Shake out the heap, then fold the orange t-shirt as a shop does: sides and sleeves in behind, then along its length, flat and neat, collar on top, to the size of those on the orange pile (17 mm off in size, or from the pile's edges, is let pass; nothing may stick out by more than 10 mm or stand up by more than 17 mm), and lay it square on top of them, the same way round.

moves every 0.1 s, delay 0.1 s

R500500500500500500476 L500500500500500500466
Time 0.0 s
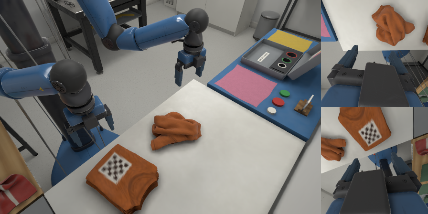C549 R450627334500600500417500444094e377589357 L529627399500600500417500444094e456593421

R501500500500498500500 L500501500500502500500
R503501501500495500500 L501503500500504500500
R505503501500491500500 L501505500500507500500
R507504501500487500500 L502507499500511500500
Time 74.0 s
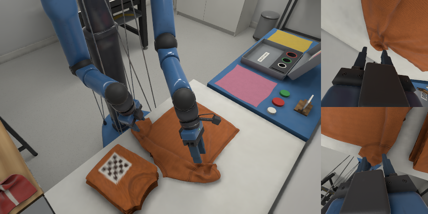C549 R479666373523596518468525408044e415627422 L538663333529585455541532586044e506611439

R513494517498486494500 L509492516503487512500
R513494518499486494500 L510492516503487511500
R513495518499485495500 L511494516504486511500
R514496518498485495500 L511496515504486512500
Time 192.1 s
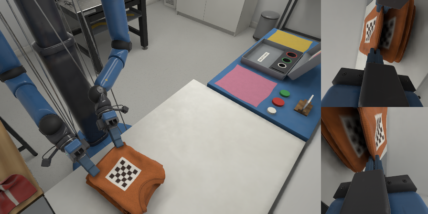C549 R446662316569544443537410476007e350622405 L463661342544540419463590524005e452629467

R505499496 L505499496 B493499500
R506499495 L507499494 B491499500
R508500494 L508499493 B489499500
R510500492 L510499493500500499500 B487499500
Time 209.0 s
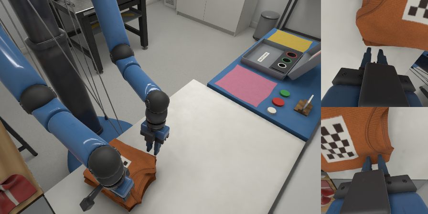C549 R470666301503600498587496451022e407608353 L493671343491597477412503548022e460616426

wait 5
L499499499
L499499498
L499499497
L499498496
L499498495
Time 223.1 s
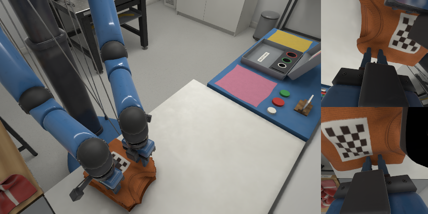C549 R462666306503600498587496451022e399615359 L484662328503600498413504549022e458601405

L500502501
L501502502
L501503502
L501503502
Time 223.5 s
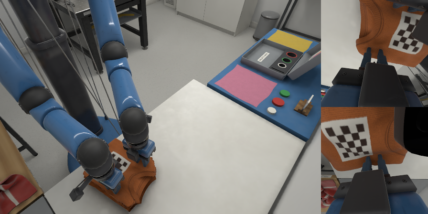C549 R462666306503600498587496451022e399615359 L485663328503600498413504549022e458602405

L502502503
L502502503
L501502503
L501502503
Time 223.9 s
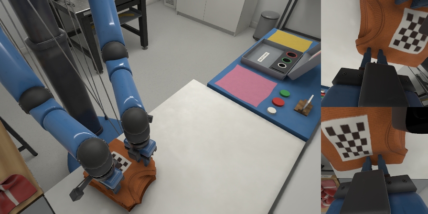C549 R462666306503600498587496451022e399615359 L485664329503600498413504549021e458603406

L502502503
L501502502
L501503501
L500503501
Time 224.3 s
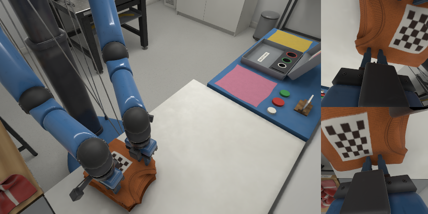C549 R462666306503600498587496451022e399615359 L486665330503600498413504549021e458603407

L500502501
hold
hold
R500495501 L500496501
R500489501499500499500 L500490501500500499500
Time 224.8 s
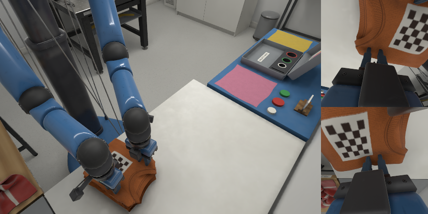C549 R462666306503600498587496451022e399615359 L486666331503600498413504549021e458604407

R500482500498500497500 L500483501499500497500
R501477499498500496500 L499478501498500496500
R502475498497500495500 L497475503497500495500
R503476497497500494500 L496476504496500494500
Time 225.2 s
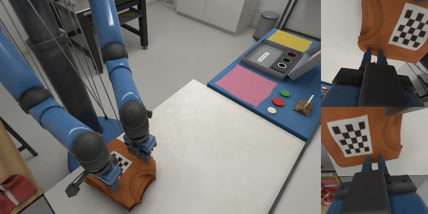C549 R462659306507600496587492452022e398616360 L486659331507600496413508549022e457605409

R503477496497500494500 L495477505497500493500
R503478496497500494500 L494478505497500494500
R503484497498500496500 L496484504498500496500
R502490498498500498500 L498491503499500498500
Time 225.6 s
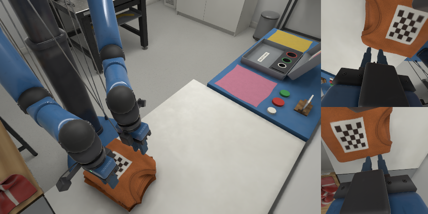C549 R463648305516598491586482452022e397616360 L484648333516598491414519548022e453610413

R501495499499500499500 L499495501
hold
hold
R496502502501500501500 L497502502
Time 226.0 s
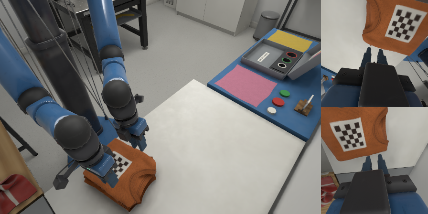C549 R464646304518598490585479453022e397616360 L483646334518598490415521548022e452610414

R492505504501500502500 L493505504501500501500
R488508506501500503500 L489508507502500503500
R486511508502500504500 L486511509502500504500
R485513509503500504500 L485512509502500505500
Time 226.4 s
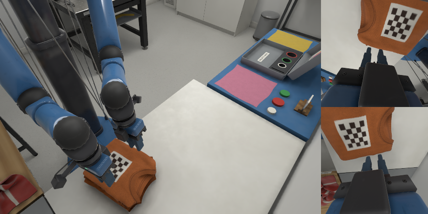C549 R460649306515599491586483452022e395617361 L480649336515599492414517548022e451611415

R485513509503500504500 L486513509503500505500
R485513508503500505500 L487514509504500505500
R486515507503500506500 L488515508503500506500
R490517505503500505500 L491517506502500505500
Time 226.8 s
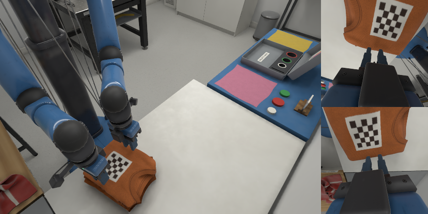C549 R453655310508600496587491452022e392620363 L473655340507600496413508549022e450613418

R494519503502500504500 L494519504502500504500
R497519502501500503500 L497520502
R498519502 L498519501501500501500
R498514501 L499514501501500501500
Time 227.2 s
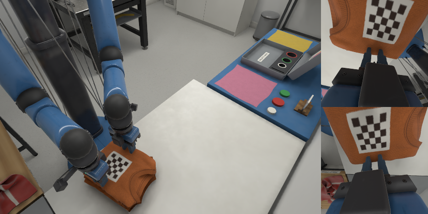C549 R451663311502600499587498451022e391620364 L471663341502600499413503549021e450614419

R499508500500500500500 L499508500
R500504500
L500502501
hold
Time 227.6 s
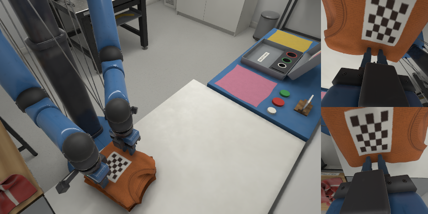C549 R451666311502600499587498451022e391620365 L471666341502600499413502549021e450614419

hold
hold
R500495500 L500496500
R500489500 L500489500
R502483499499500498500 L502482498499500499500
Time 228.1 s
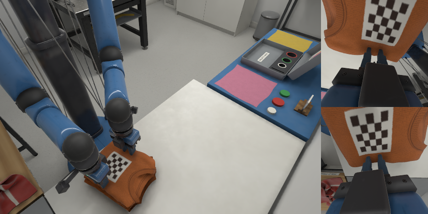C549 R451666311502600499587498451022e391620365 L471666341502600499413502549021e450614419

R503478498498500497500 L505479496499500498500
R504480497498500496500 L512482492499500498500
R505486496498500496500 L518487488499500498500
R506490496498500496500 L521492486
